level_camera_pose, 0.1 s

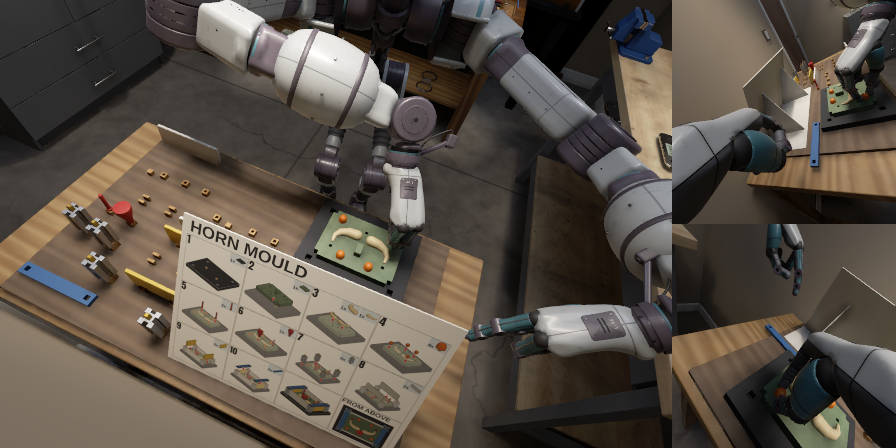R 210 617 392, -1 100 -4, 0 -4 -100, 4, tips 21 39 153, 24 72 155, 9 55 79. L 372 540 148, -14 99 0, 98 14 10, 0, tips 44 -96 117, 40 -136 150, 8 -50 80. Base. Camera 1494, 11 82 56, 99 -13 0
R552654348499600496500496400004t500500500i500500500m500500500 L593635287486599500598514510000t500500500i500500500m500500500 B500500500

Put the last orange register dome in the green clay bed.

R552654348499600496500496400000t501504499i501496499 Li500501500
